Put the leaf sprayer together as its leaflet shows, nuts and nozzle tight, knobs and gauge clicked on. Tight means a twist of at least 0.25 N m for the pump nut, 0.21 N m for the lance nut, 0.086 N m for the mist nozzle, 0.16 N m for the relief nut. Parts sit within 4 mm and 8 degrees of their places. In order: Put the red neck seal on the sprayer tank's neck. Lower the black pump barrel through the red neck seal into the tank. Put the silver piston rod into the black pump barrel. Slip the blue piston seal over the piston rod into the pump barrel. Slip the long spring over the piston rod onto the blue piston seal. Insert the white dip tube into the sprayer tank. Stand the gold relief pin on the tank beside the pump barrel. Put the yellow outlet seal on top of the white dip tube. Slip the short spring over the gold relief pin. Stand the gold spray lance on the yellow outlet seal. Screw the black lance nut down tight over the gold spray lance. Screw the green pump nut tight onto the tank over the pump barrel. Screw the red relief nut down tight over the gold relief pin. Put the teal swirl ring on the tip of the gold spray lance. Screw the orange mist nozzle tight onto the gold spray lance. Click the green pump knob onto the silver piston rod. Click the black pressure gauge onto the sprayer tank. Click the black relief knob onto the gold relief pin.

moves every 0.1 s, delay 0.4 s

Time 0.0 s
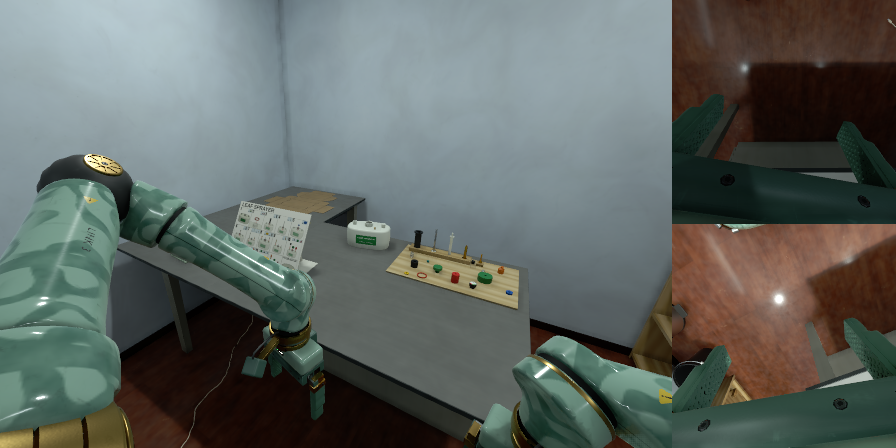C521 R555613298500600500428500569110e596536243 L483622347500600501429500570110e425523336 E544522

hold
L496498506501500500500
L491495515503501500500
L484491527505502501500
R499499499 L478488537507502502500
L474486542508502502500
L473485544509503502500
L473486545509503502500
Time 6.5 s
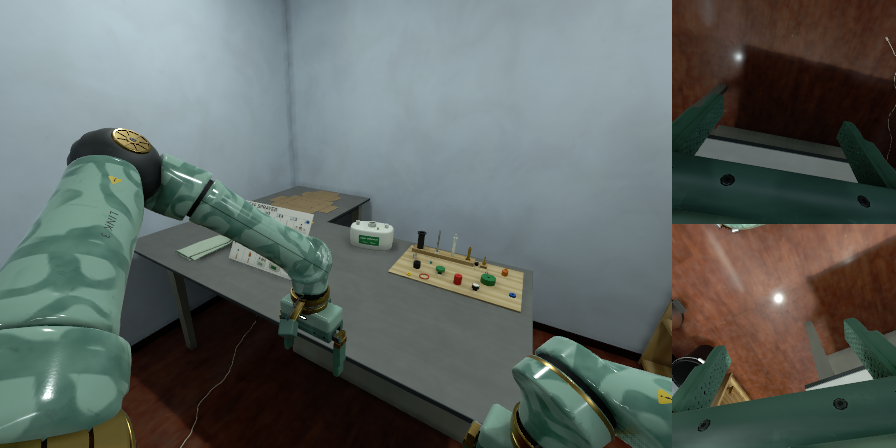C521 R555614298500600500428500569110e597536244 L490614359500600500416500554110e436516337 E544522

B518477517
B519476519
B521475520
B522473521
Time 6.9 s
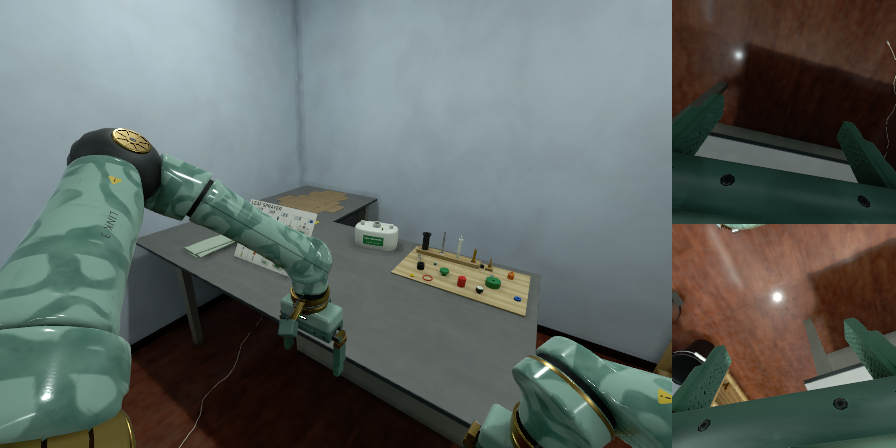C521 R555614298500600500428500569110e598536244 L490614359500600500416500554110e437516337 E544522

R501500500 B523472522
B524471523
B524470524
B525469525
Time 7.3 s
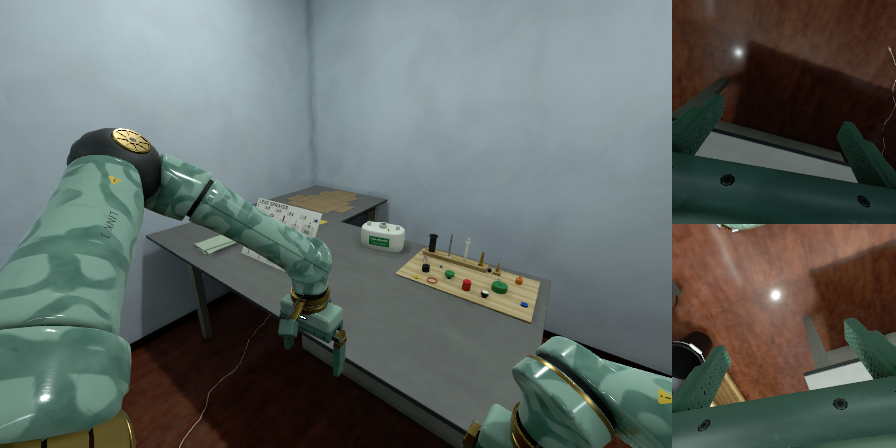C521 R555614298500600500428500569110e598536244 L490614359500600500416500554110e437516337 E544522

B526469525
B528466526
B528466526
B529465527
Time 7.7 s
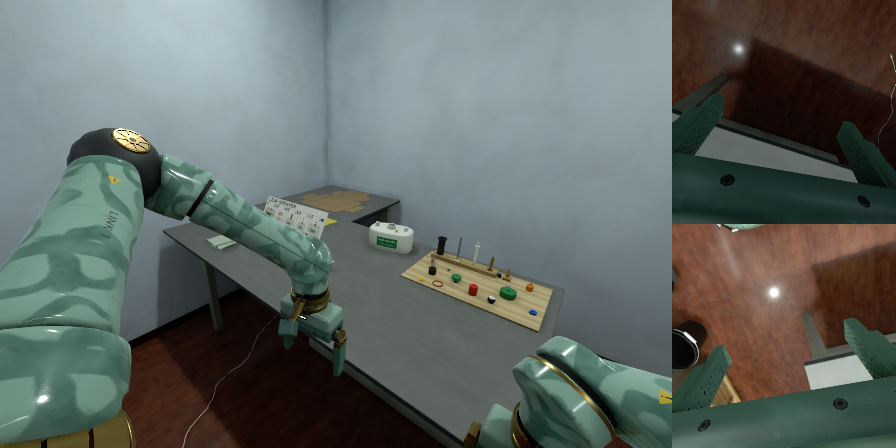C521 R555614298500600500428500569110e598536244 L490614359500600500416500554110e437516337 E544522

B528465527
B529464529
B530464529
B531463529
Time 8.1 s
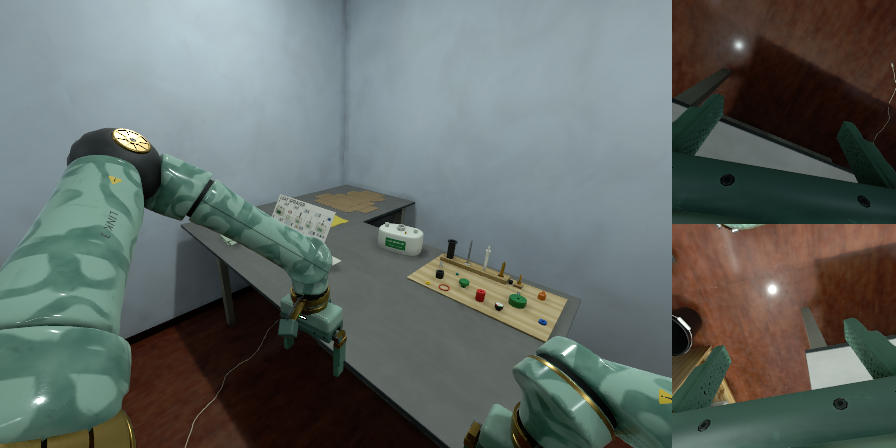C521 R555614299500600500428500569110e598536244 L490614359500600500416500554110e437516337 E544522

B530463529
B530464529
B530463529
B531463529
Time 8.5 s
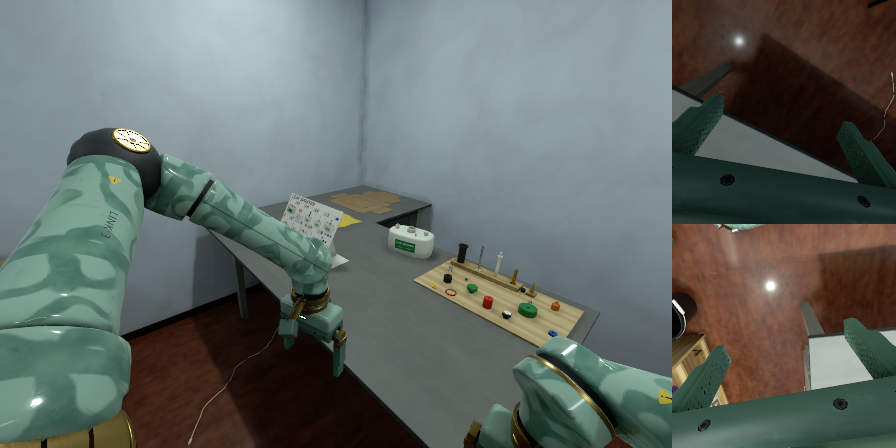C521 R555614299500600500428500569110e599536244 L490614359500600500416500554110e437516336 E544522

B531463529
B530463529
B529464529
B530464529
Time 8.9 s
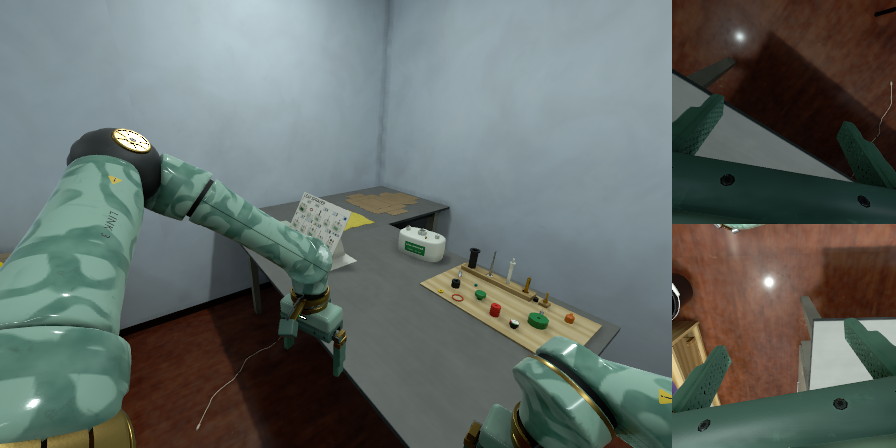C521 R555614298500600500428500569110e599536244 L490614359500600500416500554110e437516336 E544522

B529465527
B529465527
B527467526
B527467527
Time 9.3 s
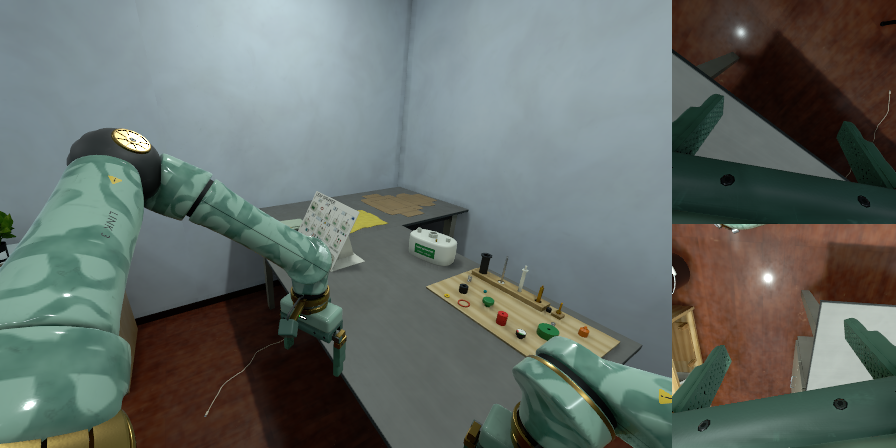C521 R555614299500600500428500569110e599536244 L490614359500600500416500554110e437516337 E544522

B527468526
B526469524
B525469524
B523471523
